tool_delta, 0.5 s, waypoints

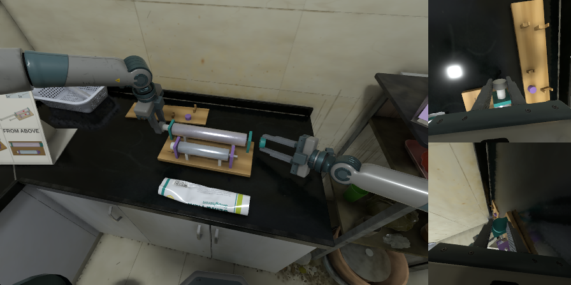R 189 537 468, -74 26 62, -11 87 -49, 39. L -215 534 557, 2 98 18, 20 -18 96, 38. Base. Head 6 49. Camera 1365, 0 75 66, 100 0 0

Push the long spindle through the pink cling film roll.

R500500500500500500462 L491499499500500500462
